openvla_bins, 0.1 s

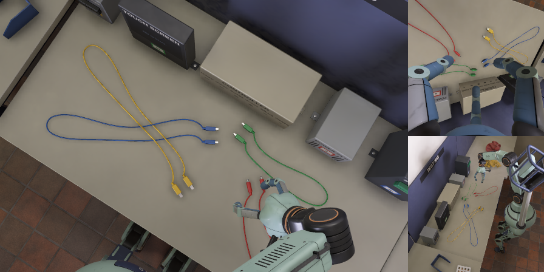R 121 156 905, -36 -5 93, -49 -84 -23, 80, tips 0 -54 146, 39 23 147, -39 23 147. Base. Camera 1184, 0 -11 -99

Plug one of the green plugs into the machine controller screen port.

131 121 137 130 121 140 110 128 130 128 126 127 128 130 127 128 128 128 128
